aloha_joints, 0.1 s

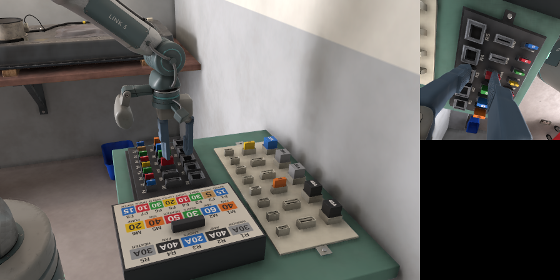R joints -24 14 116 1 50 -77, 436 185 872, 0 1 -100, -98 -18 0, 38. Torso joints 21. Base. Camera 450 -644 1336, 10 88 -46, 99 -11 0
[-0.423, 0.241, 2.030, 0.009, 0.873, -1.339, 0.42, 0.021, 0.000, 0.000, 0.000]

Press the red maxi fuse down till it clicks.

[-0.421, 0.264, 2.048, 0.009, 0.835, -1.341, 0.42, 0.019, 0.000, 0.000, 0.000]
